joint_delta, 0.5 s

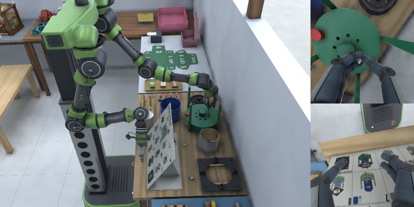R joints -1 -29 129 -41 -101 -92, 270 -289 139, 0 0 -100, 9 100 0, 87, tips 0 -53 146, 12 52 147, -12 52 147. L joints -17 34 55 -29 -59 -135, 708 81 136, 1 3 -100, 94 35 1, 0, tips 0 7 145, 12 -5 146, -12 -5 146. Torso joints 727. Base. Camera 355 -1271 1327, 0 76 -65, 100 -3 -4

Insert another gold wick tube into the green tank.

R500500500500500500501t500500500i500501500m500501500 L500512428480552535500t500503500i500496500m500497500 B500500500
